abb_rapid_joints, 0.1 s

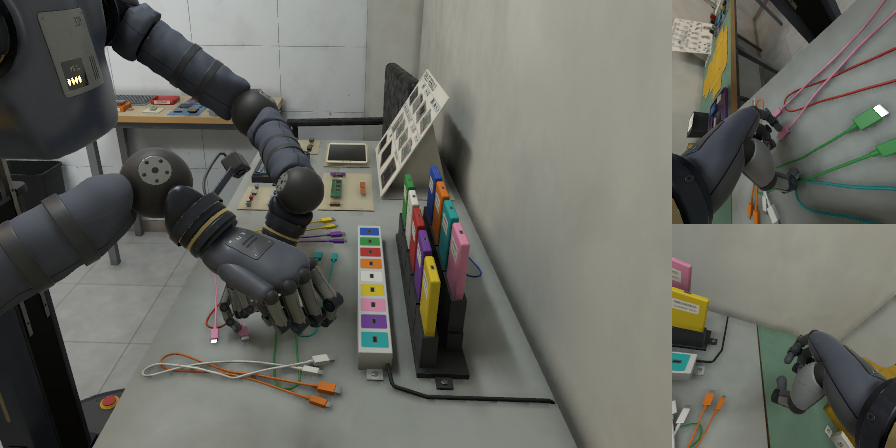R joints 1 49 -14 131 7 -78 66, 487 -321 913, 30 0 -96, 86 -42 27, 11, tips 18 28 106, 18 66 108, 6 44 74, -10 40 66, -22 39 60. L joints 54 6 -84 76 85 -73 -104, 395 -105 761, 21 -21 -96, 94 31 14, 43, tips 15 -8 118, 15 -88 119, 6 -43 74, -10 -40 66, -21 -39 60. Torso joints 705. Base. Camera 536 -781 1265, -3 90 -44, 100 4 1
T_ROB_R: MoveAbsJ [1.5,49.3,-14.2,130.8,6.6,-77.9,65.7], vmax, fine, tool0;
T_ROB_R: g_MoveTo 11.2;
T_ROB_R: Set_thumb [17.5,28.3,106.3];
T_ROB_R: Set_index [17.5,65.5,107.9];
T_ROB_R: Set_middle [6.4,43.5,74.2];
T_ROB_R: Set_ring [-9.7,40.1,66.3];
T_ROB_R: Set_little [-21.5,39.0,60.1];
T_ROB_L: MoveAbsJ [53.7,5.5,-83.7,75.8,85.4,-73.0,-104.1], vmax, fine, tool0;
T_ROB_L: g_MoveTo 43.1;
T_ROB_L: Set_thumb [15.3,-7.6,118.4];
T_ROB_L: Set_index [14.9,-87.9,119.0];
T_ROB_L: Set_middle [6.4,-43.5,73.9];
T_ROB_L: Set_ring [-9.8,-40.1,66.2];
T_ROB_L: Set_little [-21.4,-39.1,59.7];
Set_torso [705.3];
Set_base [0.0,0.0,0.0];

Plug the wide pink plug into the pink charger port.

T_ROB_R: MoveAbsJ [1.6,49.3,-14.3,130.7,6.6,-78.0,65.6], vmax, fine, tool0;
T_ROB_R: g_MoveTo 11.4;
T_ROB_R: Set_thumb [17.6,28.1,106.4];
T_ROB_R: Set_index [17.1,65.2,108.2];
T_ROB_R: Set_middle [6.4,43.5,74.3];
T_ROB_R: Set_ring [-9.8,40.1,65.7];
T_ROB_R: Set_little [-20.8,38.8,59.7];
T_ROB_L: MoveAbsJ [53.9,5.6,-83.7,75.6,85.1,-73.0,-104.2], vmax, fine, tool0;
T_ROB_L: g_MoveTo 41.3;
T_ROB_L: Set_thumb [14.9,-7.4,119.0];
T_ROB_L: Set_index [15.8,-83.3,119.8];
T_ROB_L: Set_middle [6.2,-43.4,73.6];
T_ROB_L: Set_ring [-9.8,-40.2,65.5];
T_ROB_L: Set_little [-20.6,-39.1,59.0];
Set_base [0.1,0.0,0.0];
